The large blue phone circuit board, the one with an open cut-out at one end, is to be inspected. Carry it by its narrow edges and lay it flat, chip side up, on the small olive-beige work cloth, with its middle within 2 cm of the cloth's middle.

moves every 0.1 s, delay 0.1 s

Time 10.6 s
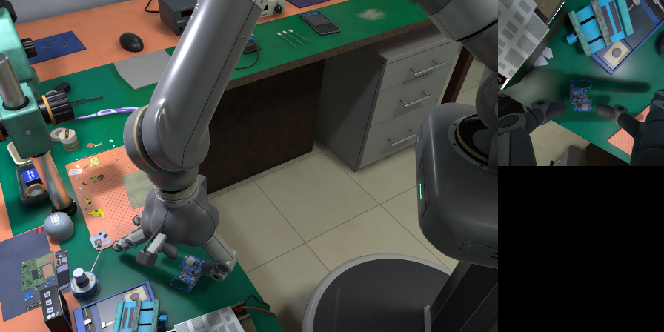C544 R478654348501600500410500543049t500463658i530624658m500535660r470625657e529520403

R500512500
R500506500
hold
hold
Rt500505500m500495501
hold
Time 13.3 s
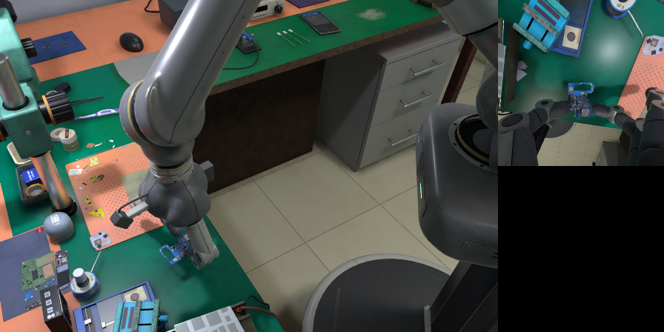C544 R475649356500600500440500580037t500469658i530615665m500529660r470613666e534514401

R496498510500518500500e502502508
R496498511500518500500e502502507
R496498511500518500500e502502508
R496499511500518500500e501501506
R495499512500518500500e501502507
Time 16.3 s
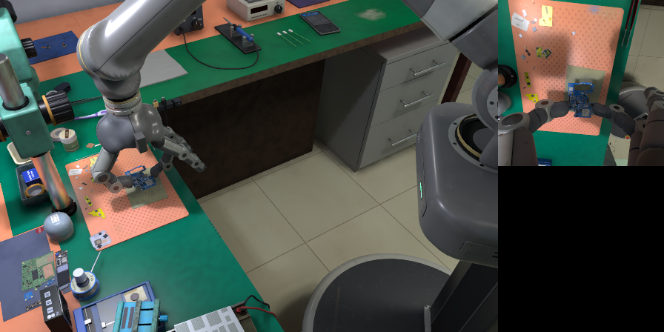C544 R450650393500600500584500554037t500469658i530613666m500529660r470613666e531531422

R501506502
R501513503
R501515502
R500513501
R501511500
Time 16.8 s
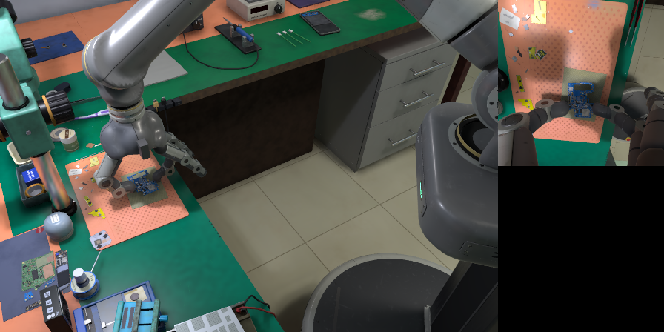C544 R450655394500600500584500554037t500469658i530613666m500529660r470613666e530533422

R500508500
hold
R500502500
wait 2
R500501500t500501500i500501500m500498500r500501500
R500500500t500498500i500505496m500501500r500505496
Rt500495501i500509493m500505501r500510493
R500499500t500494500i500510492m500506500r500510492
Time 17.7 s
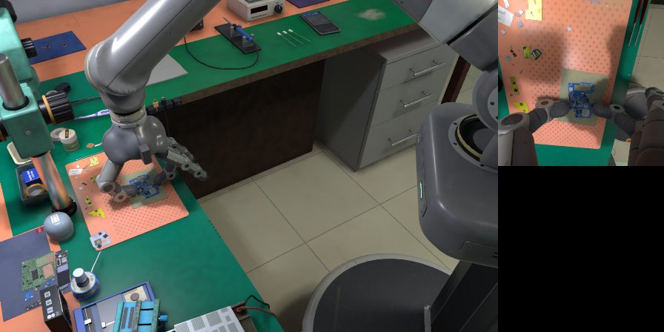C544 R450657394500600500584500554037t500469658i530615665m500529659r470615665e529535423

R500497500m500506501
R500494500t500496500m500505501
R500487500t500499500m500502500
R501479500500500501500
R504472500501500506500m500499500
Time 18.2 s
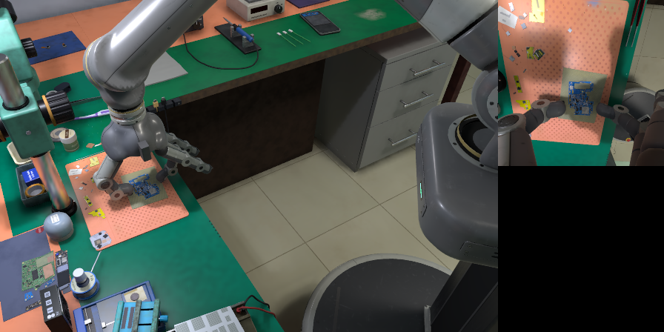C544 R450654394500600500584500554049t500463658i530625657m500535660r470624658e530533422

R508469501502500511500
R510471501503500515500
R510476500503500516500
R511480500502500515500
R511482501502500516500
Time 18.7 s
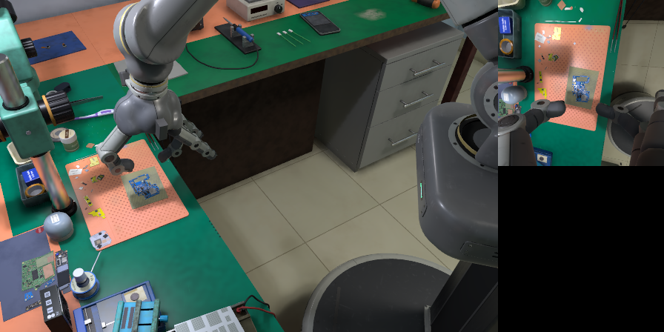C544 R453639395478597504582517554048t500463658i530625657m500534660r470624657e545515420

R513484502503500516500
R514485501503500515500
R512487501502500512500
R510490501501500508500e515484476
R509492501501500506500e513489483
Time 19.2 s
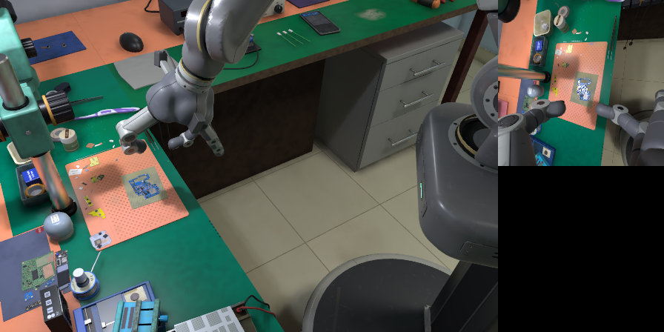C544 R459630396452587507575537555048t500463658i530625657m500534660r470624657e559498405

R510493501501500506500e513491490
R510493500501500505500
R507495501500500503500
hold
hold
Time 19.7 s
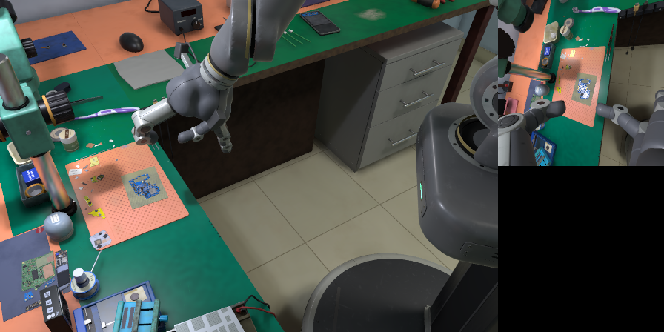C544 R464626396443582508571544555048t500463658i530625657m500534660r470624657e566494401

hold
hold
hold
hold
hold
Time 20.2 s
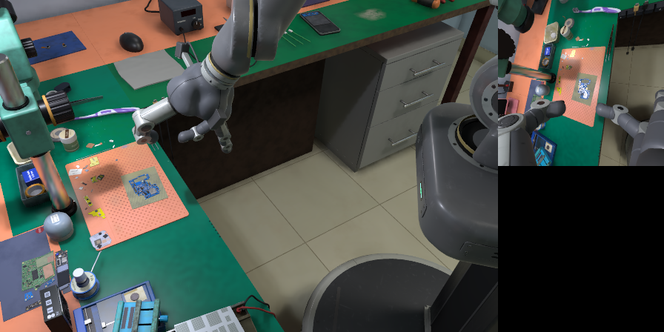C544 R464626396443582508571544555048t500463658i530625657m500534660r470624657e566494401

hold
hold
hold
hold
hold
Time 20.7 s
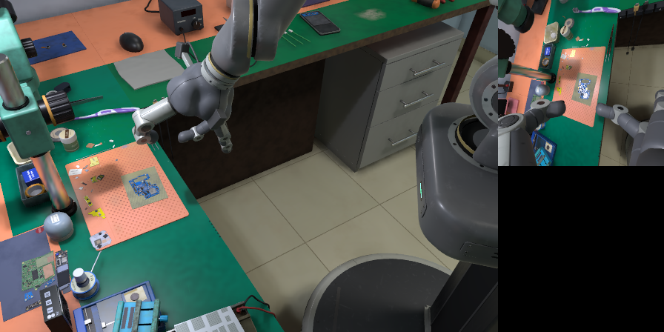C544 R464626396443582508571544555048t500463658i530625657m500534660r470624657e566494401

done
